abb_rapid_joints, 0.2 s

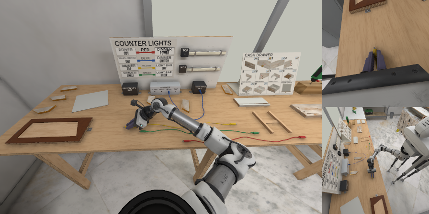R joints 62 74 -85 118 -72 62 -40, 675 141 15, 2 76 -65, 100 -3 0, 10. Torso joints 530. Base. Head -4 41. Camera 254 -6 510, 75 -5 -66, -7 -100 0
MoveAbsJ [62.4,74.0,-84.8,117.7,-72.2,61.8,-39.8], vmax, fine, tool0;
g_MoveTo 10.3;
Set_torso [529.6];
Set_base [0.0,0.0,0.0];
Set_head [-4.0,41.0];

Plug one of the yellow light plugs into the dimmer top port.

MoveAbsJ [62.3,74.0,-85.0,117.6,-72.4,61.7,-39.7], vmax, fine, tool0;
g_MoveTo 0.4;
Set_base [0.2,0.0,0.0];
